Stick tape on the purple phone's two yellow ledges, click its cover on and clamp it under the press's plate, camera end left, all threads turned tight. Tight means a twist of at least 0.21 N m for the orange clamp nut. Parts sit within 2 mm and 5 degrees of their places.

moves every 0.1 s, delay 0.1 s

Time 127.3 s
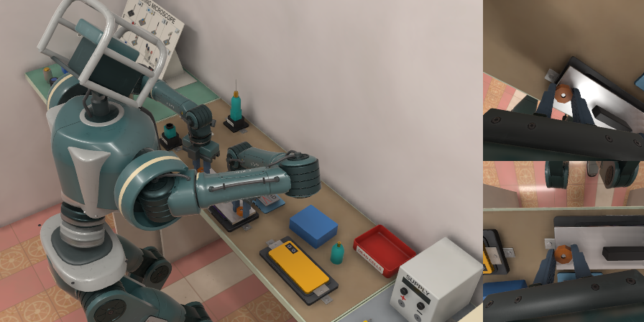C540 R501791542500600500426500567027e533703483 L470791587500600500582500443027e417737639

R500500500500504500500e499496503 L500500500500504500500
R500500500500523500500 L500500500500523500500
R500500500500543500500 L500500500500543500500e504489502
R500500500500553500500 L500500500500553500500
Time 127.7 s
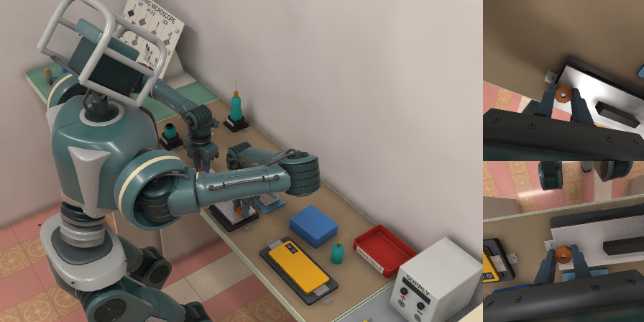C540 R501791542500600500451500587027e533702483 L471791587500600500560500420027e417735639

R500500500501556500500 L500500500500555500500
R500500500501556500500e500504499 L500500500500555500500
R500500500501556500500 L500500500500556500500
R500500500501556500500 L500500500500555500500
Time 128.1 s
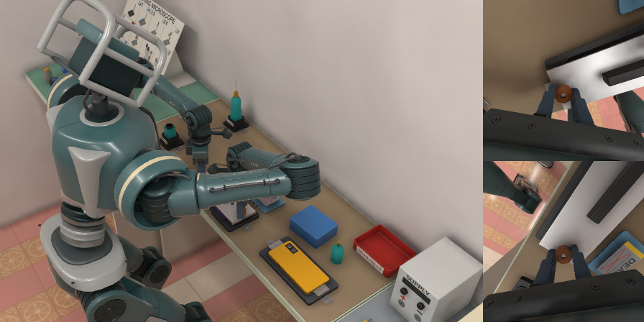C540 R501791542500600499530501595027e534705483 L471791586500600500483500401027e418731640

R500500500501556500500 L500500500500555500500
R500500499501556500500e500505497 L500500500500555500500
R500500499501556500500 L500500500500556500500
R500500499501556499500 L500500501500556501500e504488501
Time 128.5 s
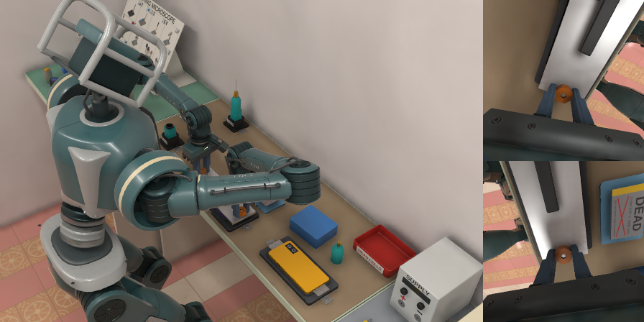C540 R501791542499600499590501543027e534707482 L471791586501600500417500444027e419727641

R500500499501556499500 L500500501500555501500
R499500499501557499500e500503499 L500500501500555500500
R499500499501557499500 L500500501500556501500
R499500499501556499500 L500500501500556501500
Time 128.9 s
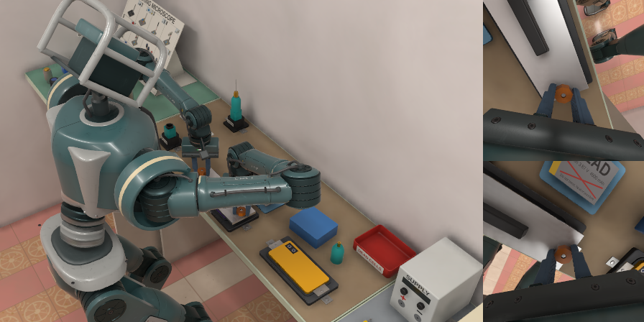C540 R501791542500600500593500464027e534709481 L470791586500600500402500521027e420723641

R499500499500557500500 L501500501500556500500
R499500499500557500500e500505499 L501500501500556500500
R499500499500557500500 L501500501500557500500
R499500499501557500500 L501500501500557500500
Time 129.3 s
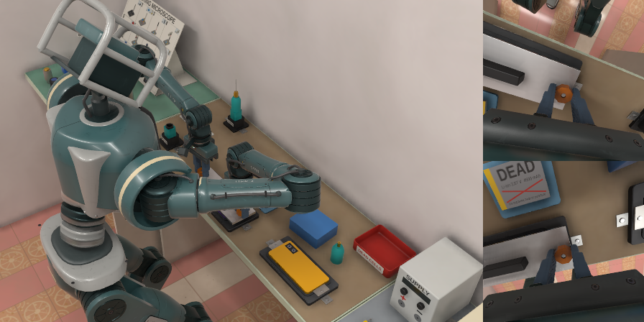C540 R501791542501600500538499408027e534712480 L470791586500600500447500585027e421721641

R499500499501554501500e500505496 L501500500500554500500
R499500500501536501500 L501500500500535500500
R499500500500516500500 L501500500500515500500
hold
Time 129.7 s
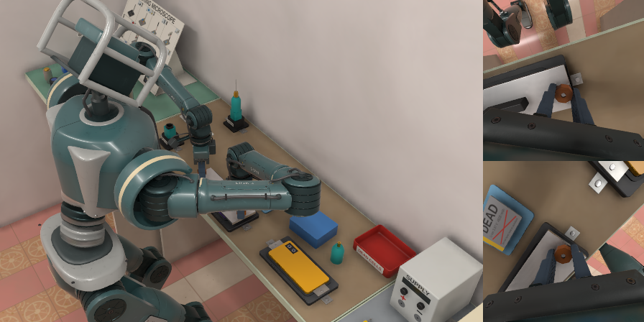C540 R501791542501600500490500401027e534713479 L470791586500600500493500600027e422719641

hold
R499500500500519501500
R499500500500533501500
R500500500500526500500
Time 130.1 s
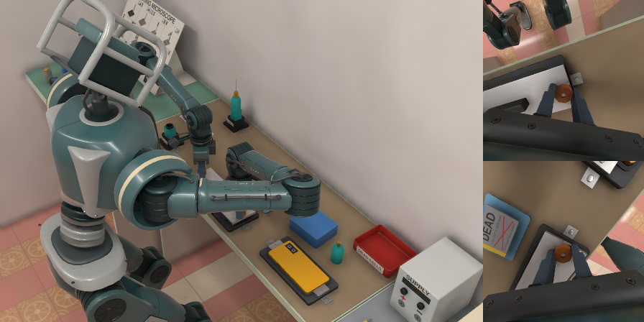C540 R500791542500600500468500405029e534714479 L470791586499600500493500600027e422719641

hold
hold
R500500499500502500500
hold
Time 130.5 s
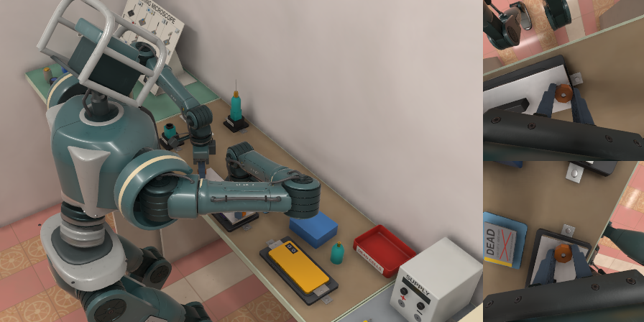C540 R501791542500600500460500408029e534715479 L470791586499600500494500600027e422719641

hold
R500500499500501500515 L500500500500502499517
hold
hold
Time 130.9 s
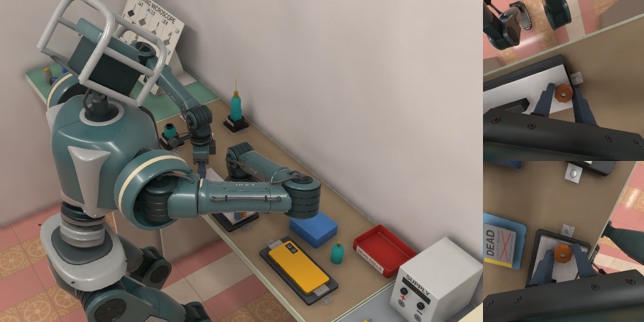C540 R501791542500600500459500409044e534715479 L471791586500600500495500600041e422719641

hold
hold
hold
R500499500 L500498500
R500489500 L500489500
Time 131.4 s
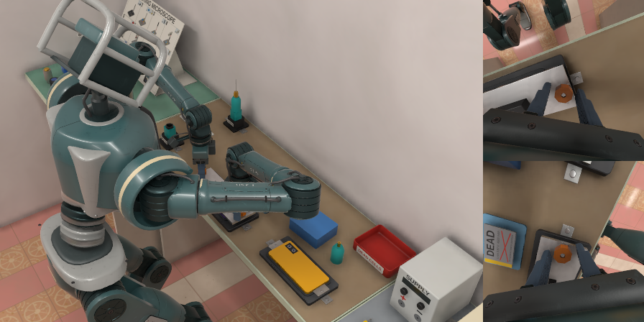C540 R501791542500600500459500409044e534715478 L470791586500600500496500600044e422719641

R500478500 L500478501
R501470497 L497471502
R501467492e500479487 L492468503
R502466481 L483466507
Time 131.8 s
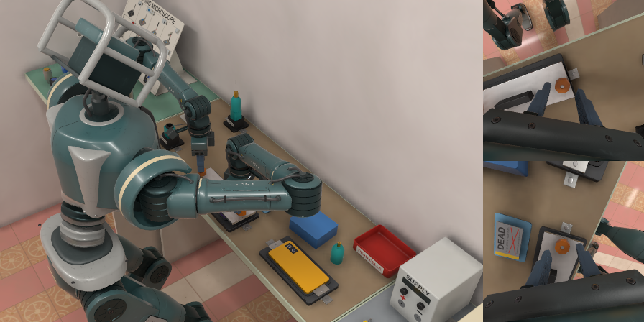C540 R501780540500600500459500409044e534708475 L469780587501600500496500600044e419713642

R502466472 L474466512
R503468466 L470467514e463479509
R503471467 L470471514e462483507
R503477472 L475477512
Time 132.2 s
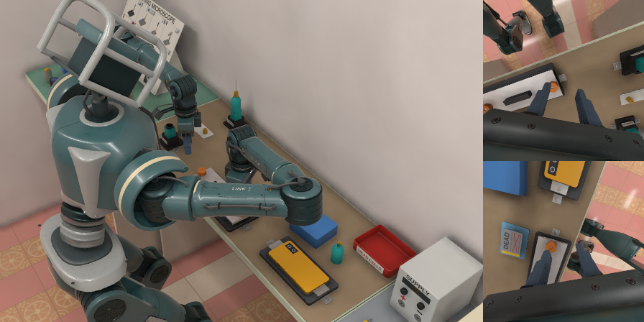C540 R502766527501600500459500409044e532702459 L457766593501600500496500600044e404705646

R502483480 L482483509
R501491489 L491491504501500501500
L497497501
hold
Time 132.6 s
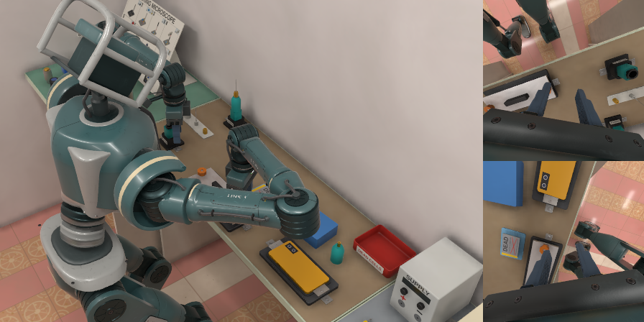C540 R502761522500600500459500409044e530701452 L452761595500600500496500600044e398704647

hold
hold
hold
hold
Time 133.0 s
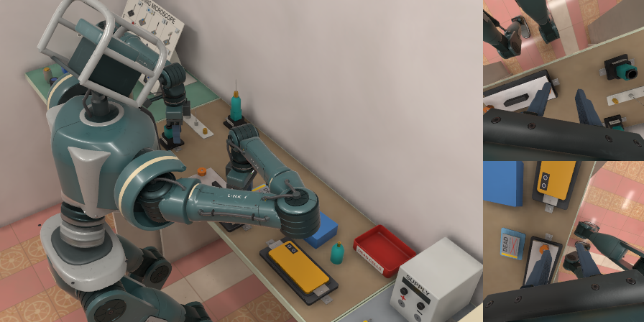C540 R502761522500600500459500409044e530701452 L452761595500600501496499600044e398704647

hold
hold
hold
hold
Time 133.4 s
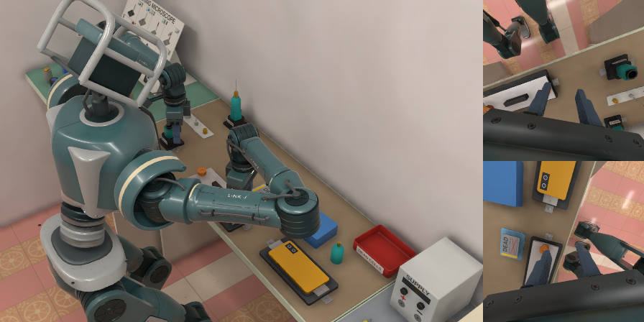C540 R502761522500600500459500409044e530701452 L452761595500600501496499600044e398704647

done
